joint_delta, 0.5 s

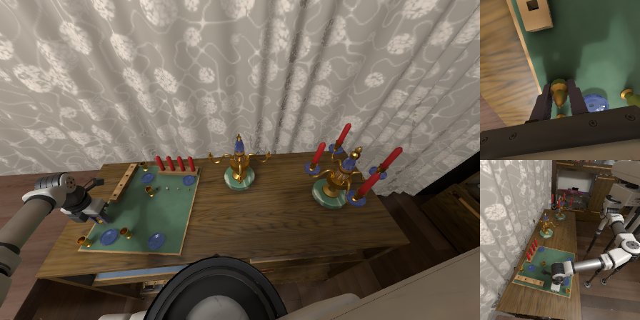R joints -83 88 103 82 90 77 18, 670 388 811, -1 0 -100, -30 -95 0, 25. Torso joints 653. Base. Camera 247 -23 1444, 65 -20 -73, -29 -96 0

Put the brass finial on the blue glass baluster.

R513545458647481539188475
